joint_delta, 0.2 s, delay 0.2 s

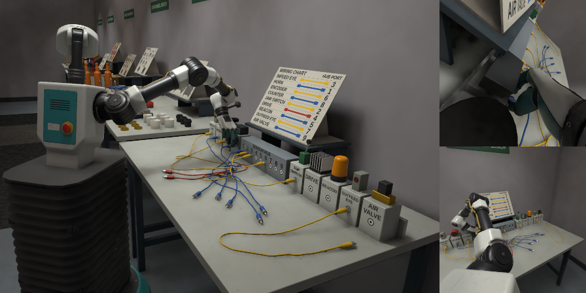R joints -36 135 67 -65 83 -47, 447 -548 61, 2 -2 -100, -77 -63 -1, 23, tips 15 27 124, 23 66 125, 6 66 125, -10 40 63, -21 39 57. Torso joints 193. Base. Camera -1102 -846 522, 93 21 -29, 23 -97 3

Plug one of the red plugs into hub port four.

R622496672393471479499t499500500i500500500m500500500r500500503l500500502 B500500500
